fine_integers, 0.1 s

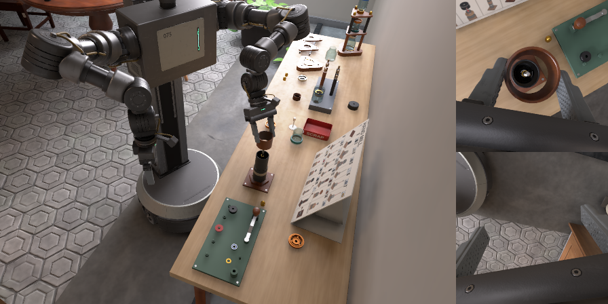R 458 -358 961, 0 0 -100, 83 -56 0, 110. L 587 45 971, 49 -9 -87, -18 -98 0, 58. Base. Camera 1163 -645 1764, -53 47 -70, 64 77 3
45801,-35792,96118,27736,14734,42,11000,58701,4529,97051,29770,-2686,7967,5792,0,0,0

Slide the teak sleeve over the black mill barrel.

45801,-35763,96127,27732,14732,38,11000,58659,4615,94448,29771,-2685,7963,5308,0,0,0
